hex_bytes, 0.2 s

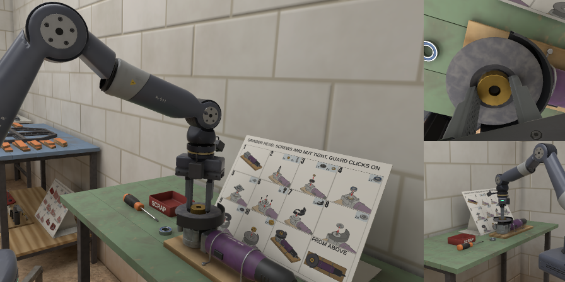R -15 291 751, 1 100 0, 97 -1 -24, 37. Camera 411, 1 17 98, 100 -6 0

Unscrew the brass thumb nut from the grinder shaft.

7FD80080680181A776C09
